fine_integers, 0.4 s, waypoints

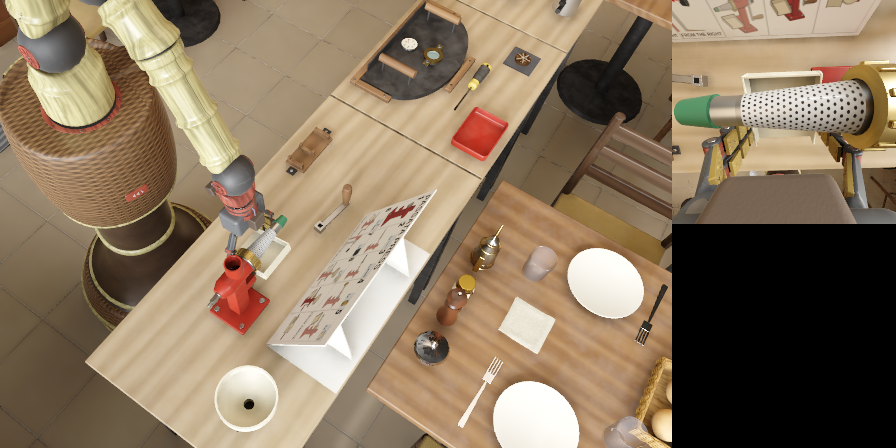R 522 127 91, 6 2 -100, 30 -96 0, 95. Base. Camera 1095 -172 1328, -35 35 -87, 63 77 5
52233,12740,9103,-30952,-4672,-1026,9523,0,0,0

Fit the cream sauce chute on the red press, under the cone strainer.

52549,11783,9137,-30923,-4794,-1073,8775,47,-40,-1
